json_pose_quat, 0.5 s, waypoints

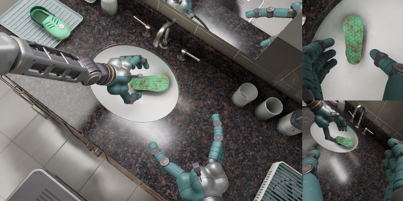R 759 -319 1043, 64 65 -41, 77 -57 28, 202, tips 0 -119 232, 37 116 235, 0 116 235, -37 116 235. L 918 -2 819, 55 -25 -80, -76 -55 -35, 107, tips 0 69 232, 37 -66 235, 0 -66 235, -37 -66 235. Camera 484 -266 1911, 33 13 -93, 59 -81 9
{"right": {"position": [0.759, -0.319, 1.043], "rotation": [0.130, -0.714, -0.443, -0.526], "gripper": 0.202, "thumb": [0.000, -0.119, 0.232], "index": [0.037, 0.116, 0.235], "middle": [0.000, 0.116, 0.235], "ring": [-0.037, 0.116, 0.235]}, "left": {"position": [0.918, -0.002, 0.819], "rotation": [0.028, -0.821, 0.473, -0.318], "gripper": 0.107, "thumb": [0.000, 0.069, 0.232], "index": [0.037, -0.066, 0.235], "middle": [0.000, -0.066, 0.235], "ring": [-0.037, -0.066, 0.235]}}

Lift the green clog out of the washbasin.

{"right": {"rotation": [0.129, -0.714, -0.444, -0.526]}, "left": {"position": [0.931, 0.001, 0.773], "rotation": [0.023, -0.826, 0.468, -0.314], "gripper": 0.089, "thumb": [0.000, 0.060, 0.232], "index": [0.037, -0.056, 0.235], "middle": [0.000, -0.056, 0.235], "ring": [-0.037, -0.056, 0.235]}}
